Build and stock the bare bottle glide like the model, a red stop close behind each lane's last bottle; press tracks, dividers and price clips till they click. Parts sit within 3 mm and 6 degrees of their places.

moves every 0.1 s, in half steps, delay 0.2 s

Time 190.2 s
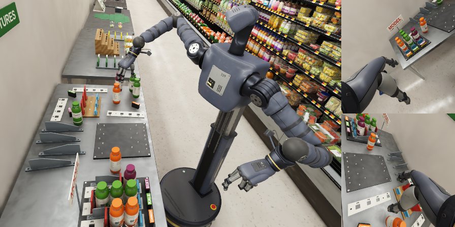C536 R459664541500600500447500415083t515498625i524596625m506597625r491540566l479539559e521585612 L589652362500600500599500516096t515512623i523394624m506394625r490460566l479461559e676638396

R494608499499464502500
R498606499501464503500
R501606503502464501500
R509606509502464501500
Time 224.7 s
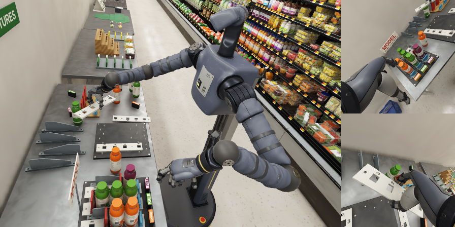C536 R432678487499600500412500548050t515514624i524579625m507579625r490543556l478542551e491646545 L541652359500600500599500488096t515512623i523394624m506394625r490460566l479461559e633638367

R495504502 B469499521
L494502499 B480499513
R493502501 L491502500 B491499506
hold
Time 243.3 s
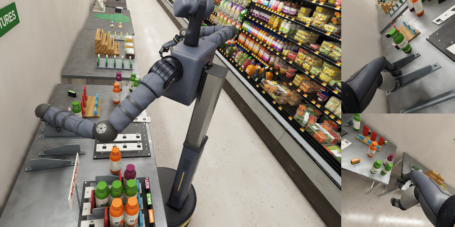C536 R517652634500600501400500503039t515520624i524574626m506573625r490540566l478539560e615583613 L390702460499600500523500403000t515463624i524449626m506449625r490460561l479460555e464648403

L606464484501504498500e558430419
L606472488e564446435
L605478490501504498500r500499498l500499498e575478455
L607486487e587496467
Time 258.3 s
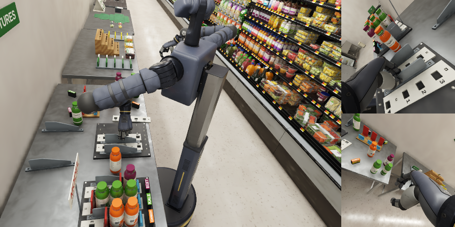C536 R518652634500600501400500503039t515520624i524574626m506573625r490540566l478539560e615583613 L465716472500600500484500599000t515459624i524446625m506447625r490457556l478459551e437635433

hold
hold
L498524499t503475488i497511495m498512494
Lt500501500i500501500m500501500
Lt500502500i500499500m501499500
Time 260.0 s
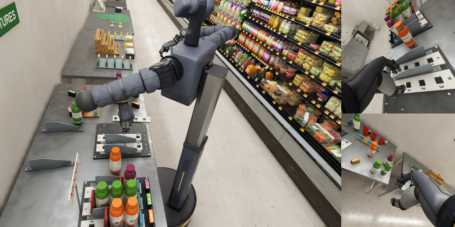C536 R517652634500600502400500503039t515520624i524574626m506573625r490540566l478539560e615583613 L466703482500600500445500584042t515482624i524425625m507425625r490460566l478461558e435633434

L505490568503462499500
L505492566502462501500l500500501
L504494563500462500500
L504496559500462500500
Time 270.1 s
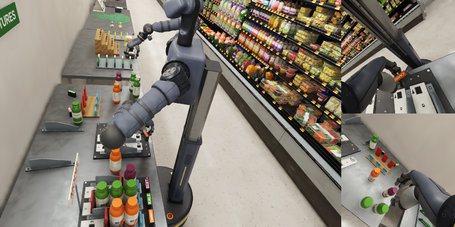C536 R456652610499600501407500462039t515520624i524574626m506573625r490540566l478539560e554584632 L499709474500600500406500466013t516468624i524439625m505441625r490457556l478459551e470641392

L516526483500516500500
L506520496500510500500
L500512500500506500500
hold
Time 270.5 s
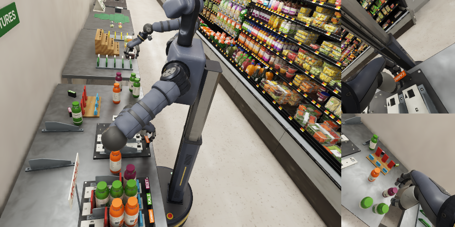C536 R457652610499600501407500462039t515520624i524574626m506573625r490540566l478539560e554584632 L502714469500600500402500478013t516468624i524439625m505441625r490457556l478459551e471643393

L500500500
hold
hold
hold
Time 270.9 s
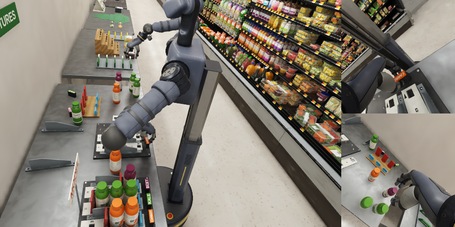C536 R456652610499600501407500462039t515520624i524574626m506573625r490540566l478539560e554584632 L502716469500600500402500480013t516468624i524439625m505441625r490457556l478459551e471643393

L500500500500506500500
L502502501502510501500
L502502501502510501500
L502502501502510501500
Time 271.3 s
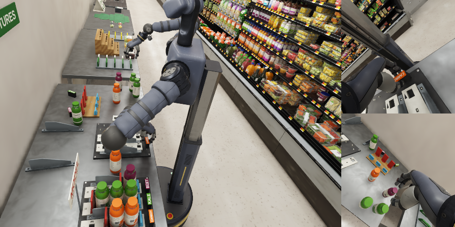C536 R456652610499600501407500462039t515520624i524574626m506573625r490540566l478539560e554584632 L502716469500600501401500483013t516468624i524439625m505441625r490457556l478459551e470643394

L500504500
L500506500
L500510500
L500512500
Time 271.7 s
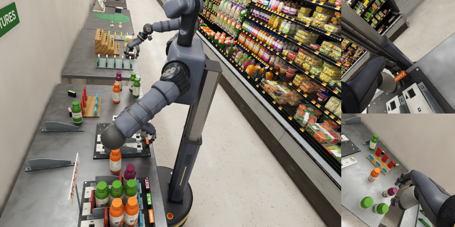C536 R457652610499600501407500462039t515520624i524574626m506573625r490540566l478539560e554584632 L502717469500600501401500488013t516468624i524439625m505441625r490457556l478459551e470644395

L500514500
L500512500
L500508500
hold
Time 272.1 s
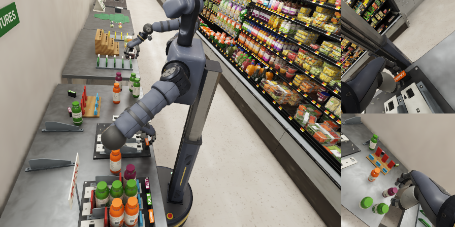C536 R457652610499600501407500462039t515520624i524574626m506573625r490540566l478539560e554584632 L502719469500600501401500488013t516468624i524439625m505441625r490457556l478459551e470645396

hold
L500508500t501479493i498509497m500511495
L501516498t503465484i497517493m500518490r500500501l501500501
L501522498t506455474i496523490m499523487
L499526497t506454473
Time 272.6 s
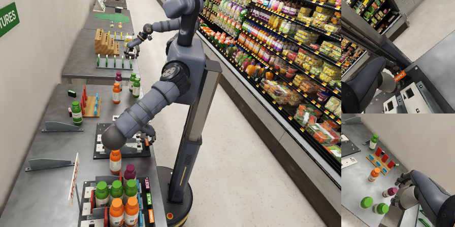C536 R457652610499600501407500462039t515520624i524574626m506573625r490540566l478539560e554583632 L502720469500600502401500488012t516468624i524440625m506441625r490457556l478459551e470645396

L499524497r500500499
Ll500500499
hold
hold
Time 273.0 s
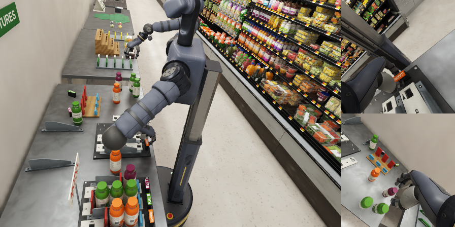C536 R457652610499600501407500462039t515520624i524574626m506573625r490540566l478539560e554583632 L502721469499600502401500488011t515467624i517441624m506442624r490457557l479459552e471646396

R479510484500498500500t500498500i500502500m500502500 L500520500t505464483i503518493m499517492
R458522466500496500500 L498520499t501487496i501506498m500506498
R437538450500494500500 Lt500501500i499499500m501499500
R425546442 Lt500502500i498498500m503498500
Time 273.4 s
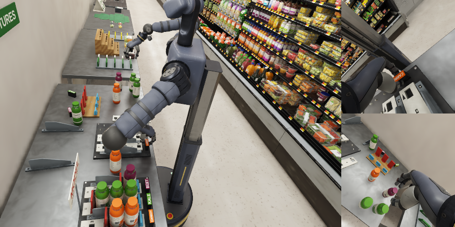C536 R454653608499600501408500461040t515519624i524574626m506574625r490540566l478539560e549586634 L502721469499600502401499488011t514468624i520441624m503442624r490457556l478459551e471646396

R422550434500496500500 Lt500502500i499497500m501497500
R423546433500496500500 L498500499t500503500i499496500m500496500
R426542430500496500500 L501474498t500507500i501490500m501491500r500501504l501502502
R425538427 L501450498500498500500i502492501m501493501l500502505
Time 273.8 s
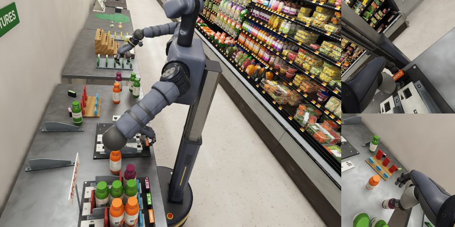C536 R439663595500600501409500458042t515518624i524575626m506575625r490540566l478539560e529602638 L502723469500600501401500488017t514470624i518438624m505438624r490457556l478459551e471647396

R424534424499498502500 L499454497500486500500t501504500i504496501m501495501r500502507l500501504
R426530421499496502500 L497472497500472500500l500500503
R427524419e403560461 L493480492500464500500i503501500r500499503l500499503
R428520417 L489480486501462498500i502500500r500500502
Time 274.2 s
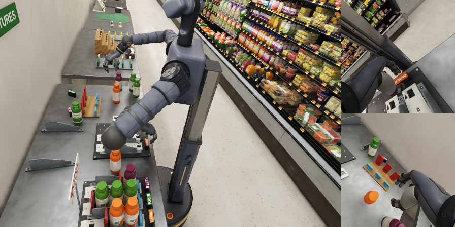C536 R423671580500600500410500456042t515518624i524575626m506575625r490540566l478539560e508619634 L502715469499600501402500481031t515477624i521430625m506431625r490459562l478460555e472642391

R428518417 L485478480501462498500r500500502l500500502
R429524418500498500500 L480474471500462500500
R429530420 L471468463500464500500l501500501
R430536422499498502500 L463464455500464500500r500501501l501500501
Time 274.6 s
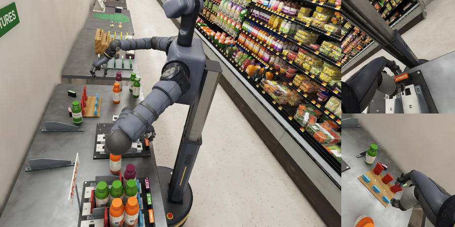C536 R407676562500600500411500455042t515518624i524575626m506575625r490540566l478539560e488630623 L499710465500600501411500455031t515477624i523430625m506430625r490459565l478460558e480636381

R431540425499498502500 L458460448500462500500
R432546428499496502500 L455456445500462500500l500501501
R433554430 L456458447500462500500
R433560435499498502500 L458462453498462499500
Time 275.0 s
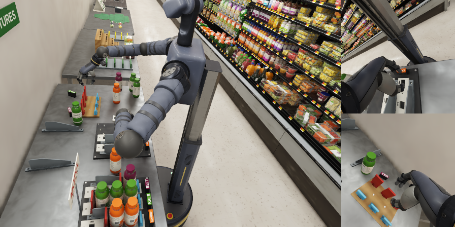C536 R392684546501600500412501453042t515518624i524576626m506575625r490540566l478539560e473637606 L491702455499600501427500432031t515477624i523430625m506430625r490460566l479460559e493623369

R437568441499498502500 L461464456498462499500
R442576448501496503500e460518412 L463466459500464500500
R455582458e471516419 L465466460500464500500
R467580470499498502500 L466468463500462500500
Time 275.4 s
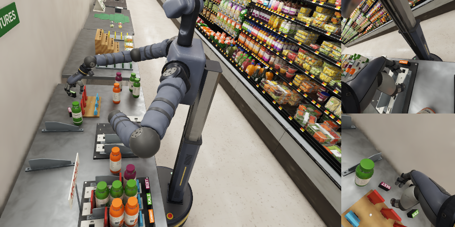C536 R378697532501600500413501451042t515518624i524576626m506575625r490540566l478539560e463642587 L482694445500600500449500414031t515477624i523430625m506430625r490460566l478461560e505613363

R482566486 L470468465500462500500
R495546498499498502500 L469468466500462500500
R498524504 L470470469500464500500
R500512504 L470470469500464500500
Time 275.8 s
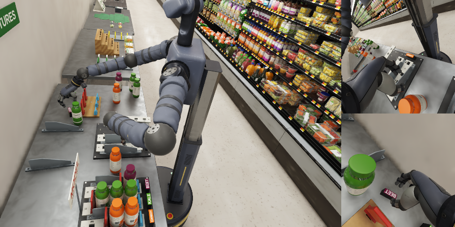C536 R372712525501600500414500450042t515518624i524576626m506575625r490540566l478539560e460645575 L475687437499600501474500403031t515477624i523430625m506430625r490460566l478461560e515605361

L471470467500462500500
L468468464500462500500
L469466462500462500500
L469466462500462500500e539488502
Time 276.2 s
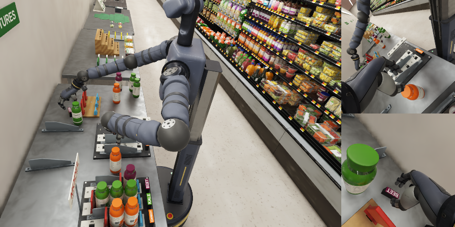C536 R372715526500600500414500449042t515518624i524576626m506575625r490540566l478539560e460646575 L468680430499600501502501400031t515477624i523430625m506430625r490460566l478461560e523600361

L469464462498462499500
L468462459500464500500
L466458454500464500500
L464456449500462500500
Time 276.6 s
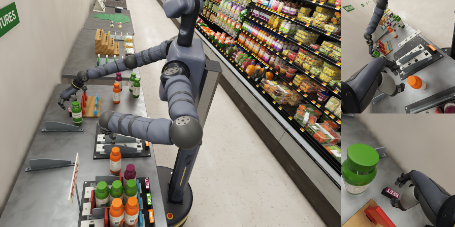C536 R372715526500600500414500449042t515518624i524576626m506575625r490540566l478539560e460646575 L461672422500600500530500405031t515477624i523430625m506430625r490460566l478461560e531597361

L463450442500462500500
L463446435500462500500
L465446436500462500500
L467450441500462500500
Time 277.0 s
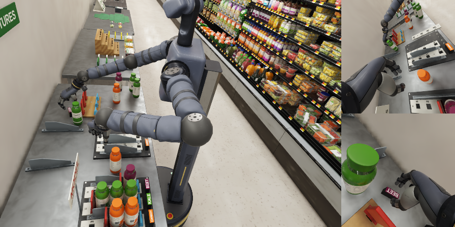C536 R372715526500600500414500449042t515518624i524576626m506575625r490540566l478539560e460646575 L453662410500600501555501416031t515477624i523430625m506430625r490460566l478461560e537594362

L473460453500464500500
L480472462498464499500
L486484476498466499500
L492490488500468500500
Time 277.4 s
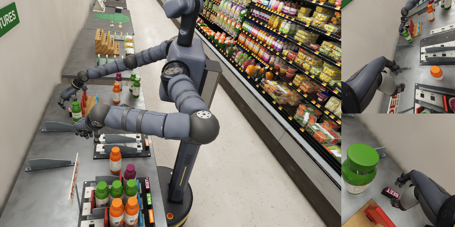C536 R372715526500600500414500449042t515518624i524576626m506575625r490540566l478539560e460646575 L447653398500600501576501435031t515477624i523430625m506430625r490460566l478461560e540592363

L496496494500476500500
L499500497499484502500
hold
L500500500500498500500
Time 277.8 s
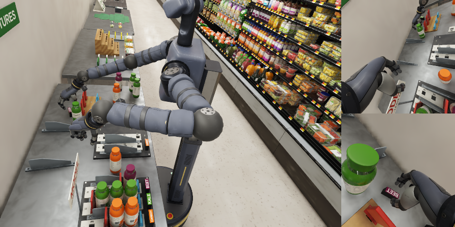C536 R372715526500600500414500449042t515518624i524576626m506575625r490540566l478539560e460646575 L445651395500600500588500452031t515477624i523430625m506430625r490460566l478461560e542590364

hold
hold
R501520498t500505500i500495500m500496500
R502540496501500498500m500495500
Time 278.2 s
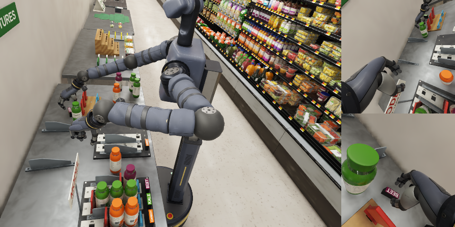C536 R372715526500600500414500449042t515518624i524576626m506575625r490540566l478539560e460646575 L445651395500600500589500454031t515477624i523430625m506430625r490460566l478461560e542590364

R502542496t500505500i500494500m500495500
R500528500t500504500i500494500m500495500
R499514502t500504500i500494500m500495500
Rt500504500i500494500m500495500
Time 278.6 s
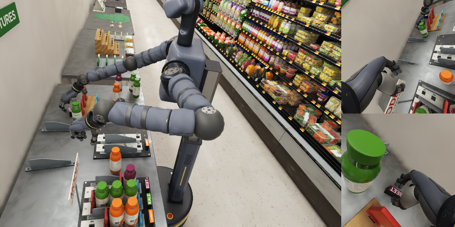C536 R372722525501600500414501449032t515523624i524570626m506570625r490540566l478539560e460648570 L445651395500600500589500454031t515477624i523430625m506430625r490460566l478461560e542590364

Rt500504500i500494500m500495500
Rt500504500i500494500m500495500
Rt500505500i500494500m500495500
Rt500505500i500494500m500495500
